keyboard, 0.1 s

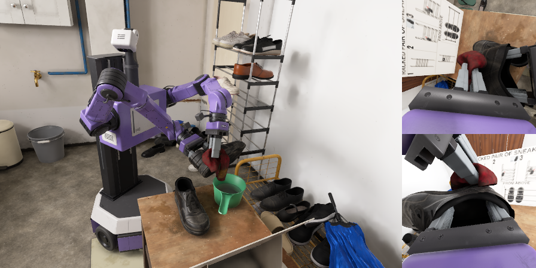R 62 512 847, 74 26 -62, -65 6 -76, 75. L 78 466 801, -6 89 -46, -41 40 82, 11. Base. Camera 1277, 3 43 90, 100 -6 0

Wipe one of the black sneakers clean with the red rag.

R> z19 L> a10 f7 s5 x5
